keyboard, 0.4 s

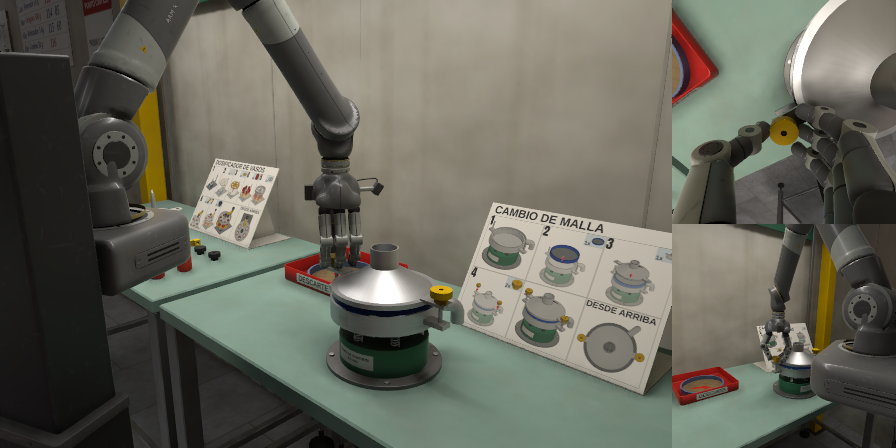R -4 346 1075, 0 100 0, 18 0 -98, 34, tips 0 -30 176, 30 24 178, 0 28 179, -30 22 178. Base. Camera 542, 0 25 97, 100 2 0

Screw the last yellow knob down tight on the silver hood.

> f1 q4 z7 thumb 0 -6 0 index 0 3 0 middle 0 7 1 ring 0 4 0
